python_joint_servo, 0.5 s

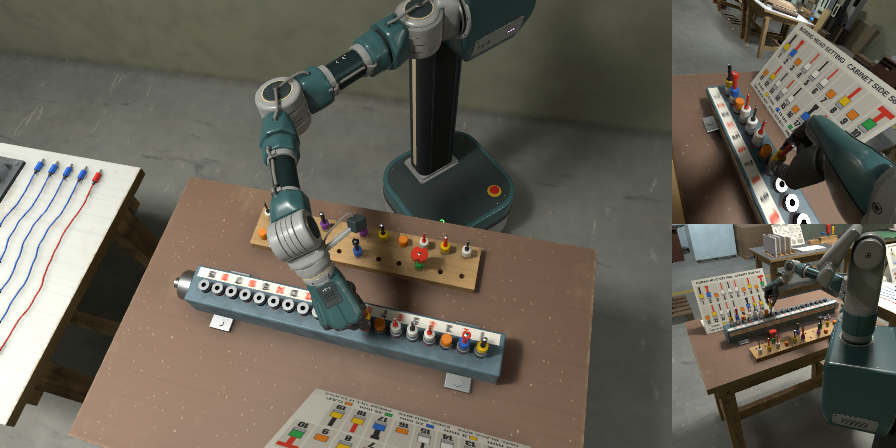R joints 88 89 -79 71 105 -64 -6, 495 -585 935, 4 24 -97, 98 -18 0, 4, tips 20 34 124, 15 62 125, 7 45 63, -10 42 56, -22 42 51. Torso joints 575. Base. Camera 808 -673 1874, -47 13 -87, 49 86 -13
arm.servo_j([1.544, 1.556, -1.385, 1.244, 1.827, -1.109, -0.106])
arm.gripper.move(0.004)
arm.move_thumb(0.020, 0.034, 0.124)
arm.move_index(0.015, 0.062, 0.125)
arm.move_middle(0.007, 0.045, 0.063)
arm.move_ring(-0.010, 0.042, 0.056)
arm.move_little(-0.022, 0.042, 0.051)
torso.move(0.575)
base.move(0.000, 0.000, 0.000)

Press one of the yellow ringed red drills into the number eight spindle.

arm.servo_j([1.534, 1.582, -1.390, 1.289, 1.802, -1.058, -0.102])
arm.gripper.move(0.000)
arm.move_thumb(0.018, 0.059, 0.113)
arm.move_index(0.020, 0.036, 0.113)
arm.move_middle(0.007, 0.045, 0.062)
arm.move_ring(-0.010, 0.043, 0.056)
arm.move_little(-0.022, 0.042, 0.050)
